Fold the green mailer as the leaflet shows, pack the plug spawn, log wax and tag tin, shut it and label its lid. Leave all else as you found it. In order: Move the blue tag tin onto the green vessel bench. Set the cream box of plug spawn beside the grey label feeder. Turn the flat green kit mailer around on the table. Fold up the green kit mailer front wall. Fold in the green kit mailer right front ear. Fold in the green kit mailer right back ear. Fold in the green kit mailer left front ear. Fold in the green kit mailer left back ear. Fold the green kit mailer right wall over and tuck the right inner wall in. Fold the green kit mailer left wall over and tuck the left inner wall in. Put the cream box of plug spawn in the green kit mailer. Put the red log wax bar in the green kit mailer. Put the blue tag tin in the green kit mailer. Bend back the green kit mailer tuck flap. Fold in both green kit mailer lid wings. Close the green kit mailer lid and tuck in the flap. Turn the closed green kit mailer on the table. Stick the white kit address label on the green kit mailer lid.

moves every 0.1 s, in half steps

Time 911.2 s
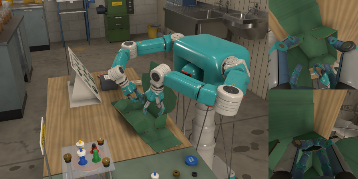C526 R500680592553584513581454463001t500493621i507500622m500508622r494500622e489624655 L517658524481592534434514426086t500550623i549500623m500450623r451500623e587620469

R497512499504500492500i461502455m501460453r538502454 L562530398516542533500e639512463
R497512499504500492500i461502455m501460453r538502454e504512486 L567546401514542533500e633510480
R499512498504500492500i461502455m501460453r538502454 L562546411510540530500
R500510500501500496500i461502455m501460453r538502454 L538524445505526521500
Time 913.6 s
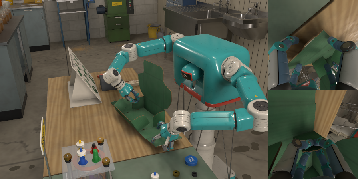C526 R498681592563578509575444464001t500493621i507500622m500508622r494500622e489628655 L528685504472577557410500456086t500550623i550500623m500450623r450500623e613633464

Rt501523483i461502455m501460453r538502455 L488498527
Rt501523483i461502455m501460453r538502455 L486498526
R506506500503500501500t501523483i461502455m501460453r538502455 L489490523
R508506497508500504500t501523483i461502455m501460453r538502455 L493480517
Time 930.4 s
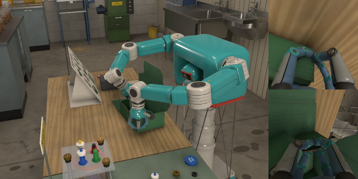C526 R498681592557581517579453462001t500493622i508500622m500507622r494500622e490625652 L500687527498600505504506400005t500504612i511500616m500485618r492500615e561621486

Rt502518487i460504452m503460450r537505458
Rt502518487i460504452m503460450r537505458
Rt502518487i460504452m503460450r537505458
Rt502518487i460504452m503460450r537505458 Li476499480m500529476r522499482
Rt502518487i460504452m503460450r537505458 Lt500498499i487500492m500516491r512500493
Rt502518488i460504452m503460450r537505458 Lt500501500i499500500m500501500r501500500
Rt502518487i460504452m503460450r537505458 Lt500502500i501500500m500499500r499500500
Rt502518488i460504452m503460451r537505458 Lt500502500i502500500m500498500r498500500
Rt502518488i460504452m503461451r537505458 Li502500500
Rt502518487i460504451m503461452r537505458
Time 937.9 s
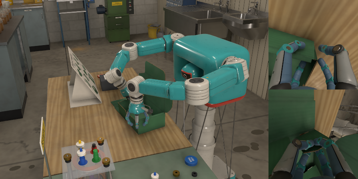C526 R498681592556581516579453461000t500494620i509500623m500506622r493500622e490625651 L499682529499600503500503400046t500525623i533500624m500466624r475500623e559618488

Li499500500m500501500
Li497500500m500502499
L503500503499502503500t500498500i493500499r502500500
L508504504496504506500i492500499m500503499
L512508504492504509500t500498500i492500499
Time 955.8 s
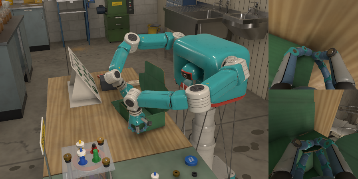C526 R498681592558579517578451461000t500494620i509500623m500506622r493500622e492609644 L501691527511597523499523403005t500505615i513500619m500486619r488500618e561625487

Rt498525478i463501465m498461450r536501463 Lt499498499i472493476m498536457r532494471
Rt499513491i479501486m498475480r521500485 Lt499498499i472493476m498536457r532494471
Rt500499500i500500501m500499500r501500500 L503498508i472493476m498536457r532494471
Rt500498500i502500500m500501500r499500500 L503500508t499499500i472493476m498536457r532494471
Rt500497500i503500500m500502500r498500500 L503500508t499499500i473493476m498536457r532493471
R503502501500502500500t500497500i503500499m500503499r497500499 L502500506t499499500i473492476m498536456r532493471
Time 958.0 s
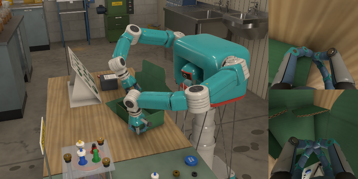C526 R499666577541591499586461468000t500493617i505500616m500506616r495500615e495595644 L501692528512596524499524403005t500504614i511500617m500485619r494500615e560626488

R552474400469500532500t500492507i511500508m500509507r490500508
R554488405478500522500t500492507i508500508m500508508r491500508
R554498416487498513500t500494506m500506506r493500507
R552504423492498507500t500501502i501500503m500500503r499500503
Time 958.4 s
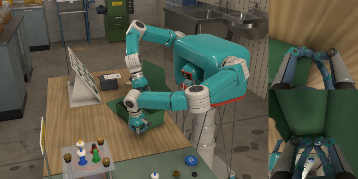C526 R509664556523596484593473475013t500486623i511500623m500513623r488500622e502590634 L501692528511596524499524403005t500504614i511500617m500485619r494500615e560626488

R550504425494498506500t500501500i501500500m500500499r499500500
R546512438494498506500t500509495i487500493m500487493r513500493
R539522453494500508500t500502499i498500499m500498499r502500499
R524520473t500508496i489500494m500488494r511500494
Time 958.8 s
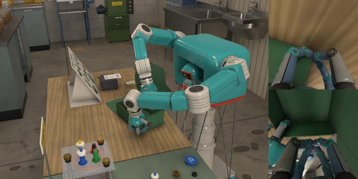C526 R519667542519596480594477477003t500491621i507500621m500508621r493500621e509592622 L501692528512596524499524403005t500504614i511500617m500485619r494500615e560626488

R511508488499500503500t500507497i490500495m500490495r509500495
Rt500508496i489500494m500488494r511500494
Rt500500501i499500500m500499500r500500501
Rt500499500i500500499
Rt500501500i499500500
Rt500501500i501500500m500500499r499500500
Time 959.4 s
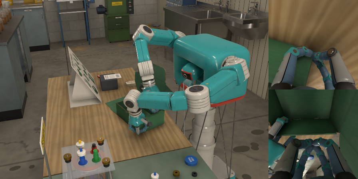C526 R520668540518596479595478477004t500491622i508500621m500508622r492500622e510593620 L501692528512596524499524403005t500504614i511500617m500485619r494500615e560626488

R503496503t500502500i497500500m500497499r502500499
Rt500502499i497500499
Rt500505498i493500497m500493497r506500497
Rt500499500i502500501m500501501r499500501
Ri502500501
R501498502
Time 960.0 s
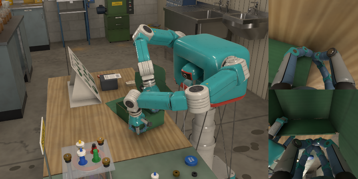C526 R520668540518596479595478477005t500491623i509500623m500509623r491500622e510593620 L501692528511596524499524403005t500504614i511500617m500485619r494500615e560626488

R499506509500496500500
R494514515500492500500
R495516516500492500500
R498514513502494499500
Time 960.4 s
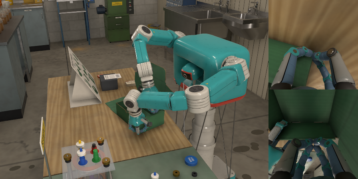C526 R519671543518596480596478481006t500490623i509500623m500509623r491500623e508594622 L501692528512596524499524403005t500504614i511500617m500485619r494500615e560626488

R500510506
R500510500
R501510497
R502510499 L503498501
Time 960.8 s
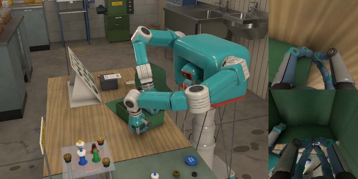C526 R519673543519596481596478482006t500490623i510500623m500509623r491500622e508596622 L501692528511597523499524403005t500504613i511500617m500485619r493500615e560626488

R502508499r499500501 L504496501500496500500
R502510499500500500500 L505494502502494499500
Rt500502499i495500497m500496498r502500499 L507492502502492499500
R501512502t500506497i489500494m500491495r507500496 L508490504501492497500
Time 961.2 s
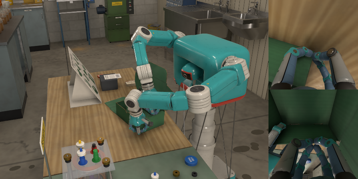C526 R519674543519596480596477483005t500490623i511500623m500509623r492500622e508596622 L502692528510597523503523403005t500504614i510500617m500485619r493500615e561626487

R501514502t500508496i485500492m500487493r511500494 L506488506501492497500
Rt500509495i484500491m500486492r512500493 L507486508504492499500
R500518500t500508496i486500493m500489494r510500495
R500520500t500505497i490500495m500493496r506500497
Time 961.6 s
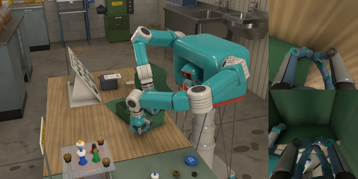C526 R519674543519596480596477483004t500491622i511500623m500508622r492500621e508596622 L502692528509597523507523403005t500504614i510500618m500485619r493500616e562626486

R500524500 Lr525500478
R500526500
R500526500t500505498r506500498 Lr524500478
Li474500476m500533472
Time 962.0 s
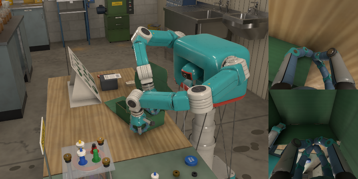C526 R519674543519596480596477483004t500491622i511500623m500508622r492500621e508596621 L502692528508597523507523403005t500504614i510500618m500485619r493500616e562626486

Lt500491492
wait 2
L503490508
L504496507
L506500504
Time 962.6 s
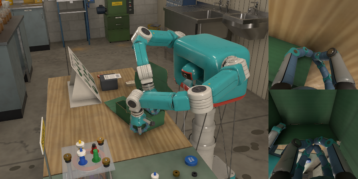C526 R519674543519596480596477483004t500491622i511500623m500508622r492500621e508596621 L502692528508597524507523403005t500504613i510500618m500485619r493500616e562626486

L506502504
L506504504
hold
Lr525500478
Lt500490492i473500475m500533471
Lt500491493i474500476m500533472r524500479
Li475500477m500532473r524500480
Lt500492494i475500478m500531474r523500481
Li476500479m500531475
Lr522500481
Lt500493494i476500480m500530476r522500482
Li477500480
Lt500495496i479500483m500527479r519500485
Lt500500501i486500490m500521487r512500492
Lt500503502i491500494m500516491r508500496
Lt500505503i494500496m500513493r504500498
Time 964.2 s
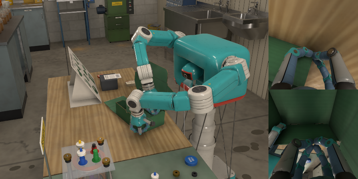C526 R519674543519596480596477483004t500491622i511500623m500508622r492500621e508596621 L502692528508597524507524403007t500505614i510500618m500485620r493500616e562626485

Lt500506503i498500498m500510495r502500499
L504502505501500497500t500506503i500500499m500508496r501500500
Lr500500501
Lt500502501i499500499m500509496r501500500
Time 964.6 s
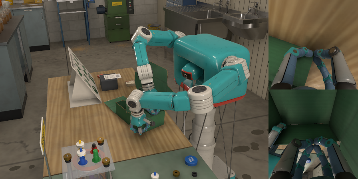C526 R519674543519596480596477483004t500491622i511500623m500508622r492500621e508596621 L503692528508597524508524403014t500512618i510500617m500484620r492500617e562626486

Lt500498499i495500497m500512494r505500497
R500528500 L503502503t500496498i494500497m500514493r506500496
R500530500 Li493500497r507500496
R498532501 Lt500498499i494500497
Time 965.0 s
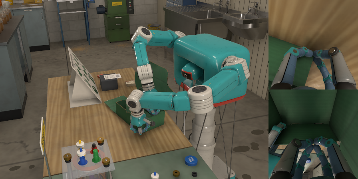C526 R519674543519596479596477483004t500491622i511500623m500508622r492500621e508596621 L503692528508597524508524403011t500509617i510500617m500485619r492500617e562626486

Lt500500501m500512493r506500496
Lt500501501i496500498m500511494r505500497
R498532501 Lm500511495r504500498
Lt500502500i497500498m500510495r503500498
Lt500502501i499500499m500508496r502500499
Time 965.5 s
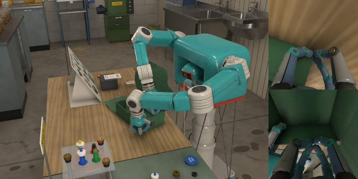C526 R520674543519596479596477483004t500491622i511500623m500508622r492500621e508596621 L503692528508597524508524403013t500510618i510500617m500484619r492500617e562626486

Lt500502501i499500500r501500499
Lt500501500i498500499m500509495r502500498
Rt500506497i488500494m500491496r508500497 Lt500499499i497500499m500510495r503500498
Ri487500493m500490495r509500496 L503502503t500500499i498500499m500509496r502500499
Rt500508496i486500492m500488494r511500495 Lt500506503i505500503m500502500r495500503
Rt500508495i484500491m500487493r512500494 Lt500513505i513500506m500493503r486500506
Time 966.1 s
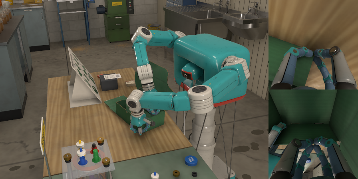C526 R520674543519596479596477483004t500491622i511500623m500508622r492500621e508596621 L503692528509597524508524403017t500514619i512500618m500484620r490500618e562626486

Rt500509495i483500491m500486493r513500494 Lt500515505i517500506m500489503r482500506
Rt500510494i482500489m500485491r514500492 Li515500504m500488503r483500504
Rt500511494i481500489m500483491r515500492 Li508500502m500492502r491500502
Rt500512493i480500488m500482490r517500491 Lm500497501
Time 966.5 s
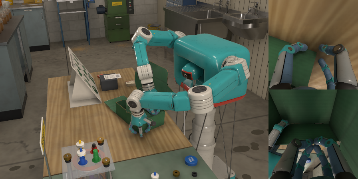C526 R519674543519596479596477483004t500491622i511500623m500508622r492500621e508596621 L503692528509597525508524403040t500526623i527500623m500473623r473500623e562626486

Ri478500487m500481489r518500490 Lt500502501
Rt500513492i478500486m500481488
hold
Lt500502501
hold
Rt500512493i479500487m500482489r517500490
R499528503
R499518503
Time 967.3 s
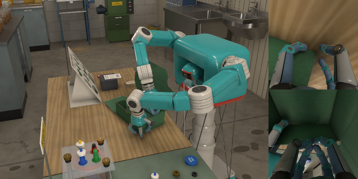C526 R519674543519596479596477483004t500491622i511500623m500508622r492500621e508596621 L503692528509597524508524403040t500526623i528500623m500473623r473500623e562626486

R499508503 Lt500503501
R499498503
R501488502t500510494i482500489m500485491r514500492
R501478502t500504497i490500494m500491495r508500496
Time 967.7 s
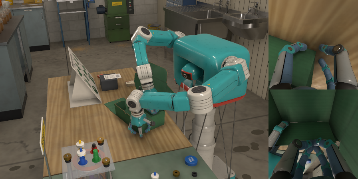C526 R519673543519596481596477482000t500494621i507500622m500506621r494500620e508595622 L503692528509596525508524403040t500526623i528500623m500472623r473500623e562626486

R501476502t500505497i489500494m500490495r509500496 Lt500504501
Rt500506496i488500492m500489493r511500494
Rr511500494
Rt500498502i502500501m500503502r497500502 Lm500501500
hold
Lm500502500
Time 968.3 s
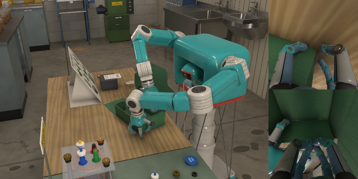C526 R519670543519596481596477482004t500491623i509500623m500509623r491500623e508594622 L503692528509596525508524403041t500527623i528500623m500472623r473500623e562626486

Lt500504501
hold
Lm500502499
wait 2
R507502489 Li499500500
R511506483
R510510486
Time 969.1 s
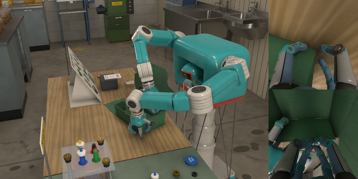C526 R520671542519596481596477482005t500491623i509500623m500509623r491500623e509595621 L503692528509596525508524403041t500527623i528500624m500473623r473500623e562626486

R504510494
R502508499
R503508501t500499500 Lt500504501i499500499
R503510501
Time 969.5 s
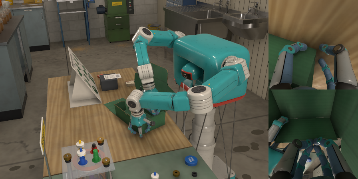C526 R520672541519596480596478482004t500492622i509500623m500509623r491500623e509596620 L503692528509597525508524403041t500527623i527500624m500473623r473500623e562626486

R503512501
Rt500497502 Lm500502500
hold
Ri500500501
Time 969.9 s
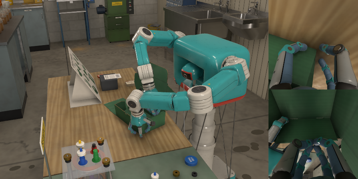C526 R520673541519596480596478482003t500493622i509500623m500509623r491500623e509596620 L503692528509597524508524403041t500527623i527500623m500473623r473500623e562626486

Rt500496502
R504512501t500495503
R504514501
R503518501 Li498500500
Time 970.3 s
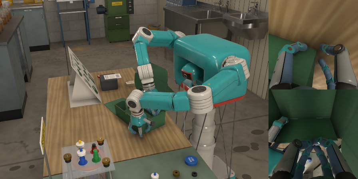C526 R520673541519596480596478482003t500493622i509500623m500509623r491500623e509596620 L503692528509597524507524403041t500527623i527500623m500473623r473500623e562626486

R503520503t500494503i501500501
R503524503
R503526503t500493503
R503528503t500492504 Lt500503501m500501499
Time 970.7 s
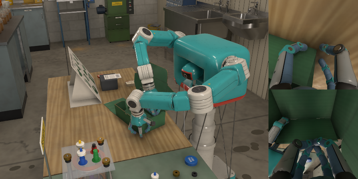C526 R520673541519596480596478482003t500493622i508500622m500509623r491500623e509596620 L503692528509597524507524403041t500527623i527500623m500473623r473500623e562626486

R505528502
Ri502500502
Rt500491505
Rt500490505i502500503 Li499500500
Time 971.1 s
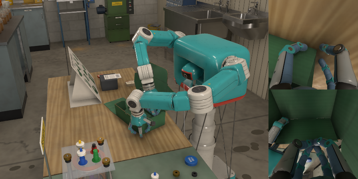C526 R520673541519596479596478482002t500493622i508500622m500509623r491500623e509596620 L503692528509597524507524403041t500527623i527500623m500473623r473500623e562626486

Rt500489505 Lt500498501m500499500r505500500
Ri503500503 Lt500496500
R503526501t500491504 L502500499t500495500i499500500r506500500
Ri505500503 L502498499t500494500r506500500
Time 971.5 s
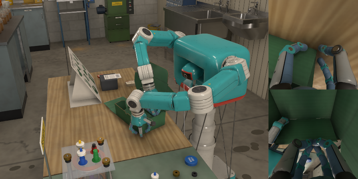C526 R520673541519596480596477482004t500492622i507500622m500509624r490500623e509597620 L503692528509597524508524403038t500523623i526500623m500472623r478500623e562626486

Rt500490504 L501496497t500495500
Rt500490505i506500504 L501496497t500497499i493500498m500506499r506500498
L501496497t500488493i478500490m500522491r520500489
Ri507500504 L499496498t500479486i465500479m500535480r531500477
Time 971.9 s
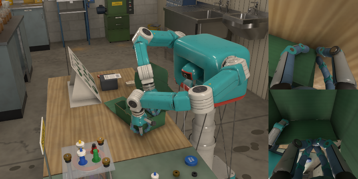C526 R520673541519596480596477482004t500492623i507500622m500510624r490500623e509597620 L504692528509597524508524403022t500514620i520500621m500479621r486500621e563626485

Rt500489505 L499496498t500478484i466500475m500535476r531500474
Ri508500504 Lt500488492i470500479m500529481r527500479
Rt500488505 Lt500490494i473500482m500528483r525500482
Ri509500504
hold
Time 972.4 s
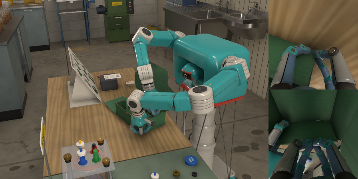C526 R520673541519596480596477482004t500492623i507500622m500510624r490500623e509597620 L504692527509597524508524403017t500510617i518500621m500479621r487500620e563626485

R500498500500500500500t500487505i510500505 L500498500
Ri509500504
R501502497t500488504i505500502 Lm500525484
Rt500501500i499500500 Lt500496497i481500487r520500485
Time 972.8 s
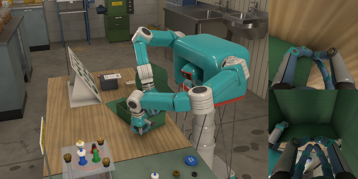C526 R520673541519596480596477482015t500481627i513500625m500509624r490500623e509596620 L504692527509597524508524403007t500505615i512500618m500485619r491500618e563626485

Rt500509497i499500500
Rt500510496 Lt500497498i483500489m500518489r518500487
R503516503500498500500t500507497i498500500 L501492502t500501500i488500492m500513492r513500491
R504532505503496501500i498500499 L501490502500500500500t500502501i490500494m500511494r511500493
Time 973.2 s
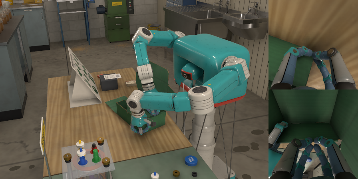C526 R520673541520596480596477483007t500489624i510500623m500509624r490500623e509597620 L504692527509597524508524403008t500506615i512500618m500485619r491500618e563626485

R502532506i499500500 L501488502t500503501i492500495m500509495r509500494
Ri502500501 Lt500502501i493500496r509500495
Ri502500502 Lm500509495
Rr501500501 Li492500495m500510494r510500493
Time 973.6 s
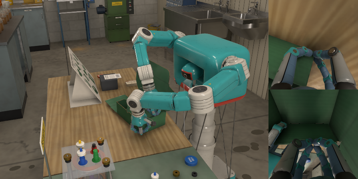C526 R520674541520596480596477484006t500490623i508500622m500510623r490500622e509597620 L504692527509597524508523403011t500509617i511500618m500485619r490500619e563626485

Lt500499500
Ri503500503 Lt500502501i495500497m500507496r506500496
R501530504 Lt500510504i505500502m500499501r495500501
Rr501500501 Lt500516506i513500504m500491503r486500504
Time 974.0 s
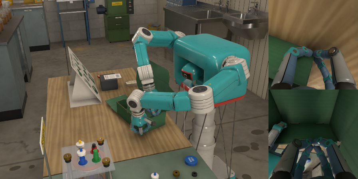C526 R520674541519596480596477484006t500490623i508500622m500510623r490500623e509597620 L504692527509597524508523403013t500511618i512500618m500484620r490500619e563626485

Lt500515505i515500505m500489504r483500505
Li514500504m500490503r486500504
Ri504500503 Li507500502m500495501r493500501
Rr502500501 Li502500500r498500500
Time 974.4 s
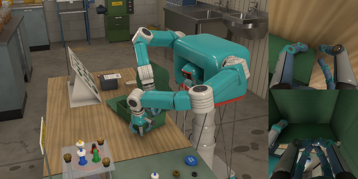C526 R520674541519596480596477484006t500490623i508500622m500510623r490500623e509597620 L504691528509597524507524403038t500525623i527500623m500474623r474500623e563625485

Rm500499499
Ri505500503 Li499500500
hold
R501532504i505500503r501500501
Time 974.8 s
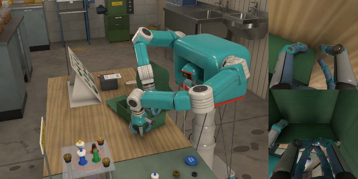C526 R520674541519596479596478484006t500490623i508500623m500509623r491500623e509597620 L504691528509597524508524403039t500526623i526500623m500474623r474500623e563625485

hold
Rm500500501
R501534504i505500503
hold
Ri506500504
hold
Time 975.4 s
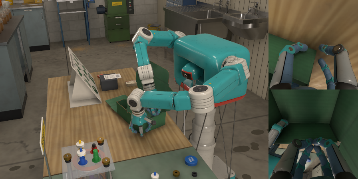C526 R520674541519596479596477484006t500490623i509500623m500510624r491500623e509597620 L504691528509597524508524403039t500526623i526500623m500474623r474500623e563625485

R502536506m500499499
hold
hold
hold
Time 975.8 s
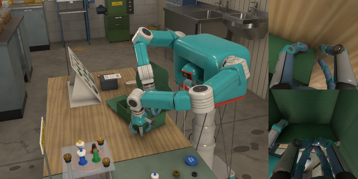C526 R520674541519596479596477484006t500490624i508500623m500509623r491500623e509597620 L504691528509597524508524403039t500526623i526500623m500474623r474500623e563625485

Ri507500504
L499502496
Rr500500502
R501536504i508500504
Rr500500501
hold
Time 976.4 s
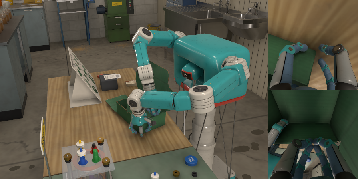C526 R520673541519596479596478484006t500490624i509500623m500509623r492500623e509597620 L504691527509597524508524403039t500526623i526500623m500474623r474500623e563625485

Rr499500501
hold
hold
R502528506i508500504
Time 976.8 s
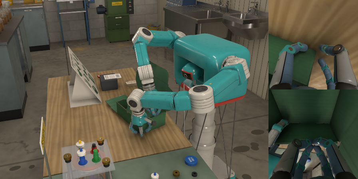C526 R520674541519596479596477484006t500490623i509500623m500509623r491500623e509597620 L504691527509597524508524403039t500526623i526500623m500474623r474500623e563625485

R502520506
R503512503
R505504502i508500504r498500502 L499498498
R504494501i508500503
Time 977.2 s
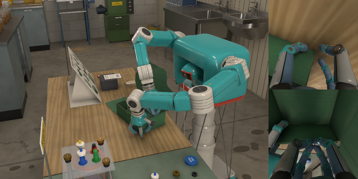C526 R520673542519596481596478484006t500490624i509500624m500509623r492500623e509596620 L503692527509597524508524403039t500526623i526500623m500474623r474500623e563625485

R504484501
R504486501i504500501r500500499
R503492501i496500498
Ri494500497
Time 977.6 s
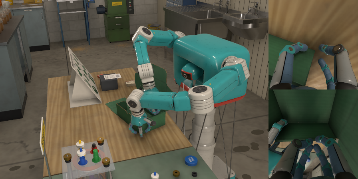C526 R520672542519596481596478484005t500490623i516500626m500509623r490500624e509595620 L503691527509597524508524403039t500526623i526500623m500474623r474500623e563625485

Ri494500497
R496494506t500496500i500500499m500504500r496500500 L503494501
R472472529503500501500t500489500i509500499m500511500r489500500 L503474501
R443454556503500503500t500497500i503500500m500504500r496500500 L501452502
